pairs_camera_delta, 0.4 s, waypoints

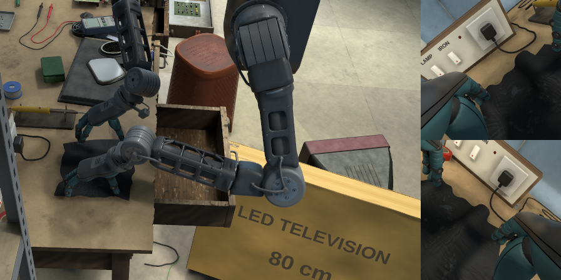R -306 -1 1547, -15 70 70, -97 4 -24, 96, tips 15 -12 123, 21 106 124, 4 106 125, -13 107 122. L -303 125 1421, -16 70 70, 99 11 11, 96, tips 15 12 123, 21 -106 124, 4 -106 125, -13 -107 122. Base. Camera 1870, 13 -70 -70

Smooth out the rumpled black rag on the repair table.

R: position x=-2 y=+12 z=+12 rotation rx=+0.0 ry=-0.4 rz=+0.3 | L: position x=-2 y=+11 z=+12 rotation rx=+0.0 ry=-0.1 rz=+0.1 | base forward=+0 left=+0 turn_left=+0.0
